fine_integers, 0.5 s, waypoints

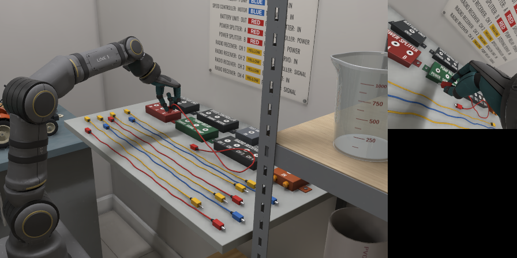R 512 99 91, 7 0 -100, 96 -26 7, 1, tips 13 29 104, 13 49 105, 6 37 56. Base. Camera -134 -864 511, 56 73 -39, 80 -61 0
51181,9943,9115,24565,18867,924,64,1295,2931,10379,1333,4852,10461,557,3659,5623,0,0,0

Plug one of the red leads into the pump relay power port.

56969,11772,8591,19731,18155,-5338,0,1410,4221,9864,1515,3607,9946,561,3767,5312,13,9,-3
